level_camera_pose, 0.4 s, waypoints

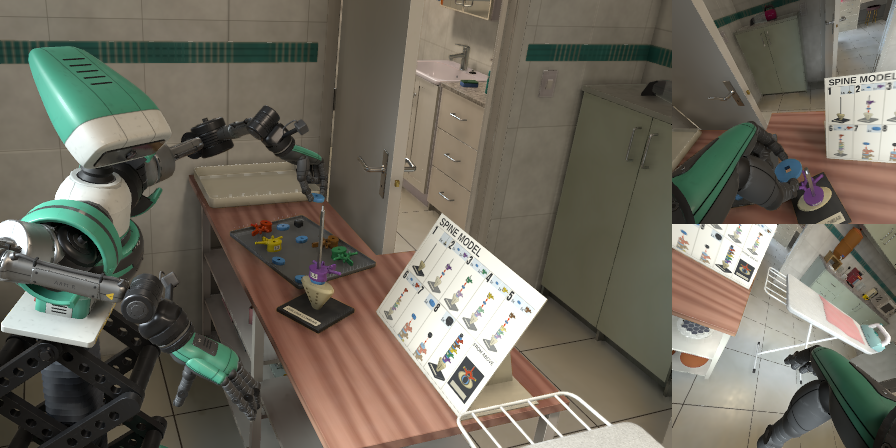R -140 731 889, 0 100 0, 100 0 2, 96, tips 15 -12 123, 21 106 124, 4 106 125, -13 107 122, -28 104 102. L -2 634 1562, 28 93 -24, -65 0 -76, 16, tips 16 -25 124, 15 -68 125, 7 -44 68, -10 -42 60, -21 -40 55. Base. Camera 958, 3 41 91, 100 -7 0
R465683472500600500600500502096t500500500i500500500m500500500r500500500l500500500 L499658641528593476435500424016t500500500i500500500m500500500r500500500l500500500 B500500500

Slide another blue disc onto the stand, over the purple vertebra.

L501658639528593476436499423000t500495499i500504499
